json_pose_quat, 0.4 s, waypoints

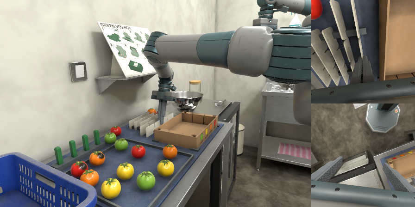R 490 -256 380, 0 0 -100, 0 100 0, 128. L 710 237 46, -15 26 -96, -86 -51 0, 2. Base. Camera -189 709 405, 87 -43 -24, -46 -89 -5
{"right": {"position": [0.490, -0.256, 0.380], "rotation": [0.001, 0.000, -1.000, 0.000], "gripper": 0.128}, "left": {"position": [0.710, 0.237, 0.046], "rotation": [0.075, -0.860, 0.488, 0.129], "gripper": 0.002}, "base": [0.000, 0.000, 0.000]}

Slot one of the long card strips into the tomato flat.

{"left": {"position": [0.707, 0.235, 0.075], "rotation": [0.071, -0.860, 0.489, 0.130], "gripper": 0.001}, "base": [0.001, 0.000, 0.000]}
